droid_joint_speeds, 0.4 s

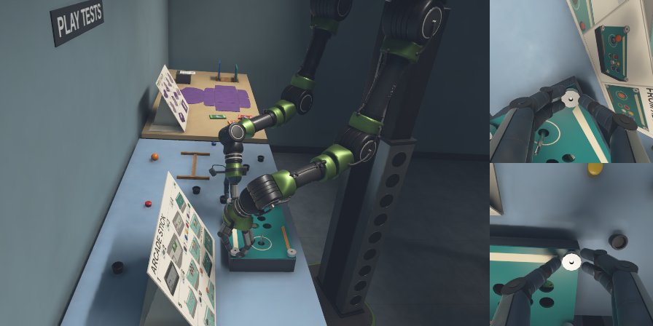R joints -24 12 71 37 -67 110, 502 34 79, 0 -1 -100, -9 -100 1, 29, tips 0 -24 146, 12 22 147, -12 22 147. L joints 16 12 72 37 -67 110, 568 297 80, -1 1 -100, 71 -70 -1, 18, tips 0 19 145, 12 -16 146, -12 -15 146. Torso joints 844. Base. Camera 877 1112 820, -32 -83 -46, -95 32 8

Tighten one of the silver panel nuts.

[-0.04, 0.48, -0.73, -0.27, -1.08, -1.76, 0.77, 0.000, 0.000, 0.000, 0.000, 0.003, 0.000, 0.000, 0.000, 0.000, -0.04, 0.48, -0.72, -0.28, -1.08, -1.76, 0.98, 0.000, 0.000, 0.000, 0.000, 0.000, 0.000, 0.000, 0.003, -0.001, 0.000, 0.000, 0.000, 0.000]
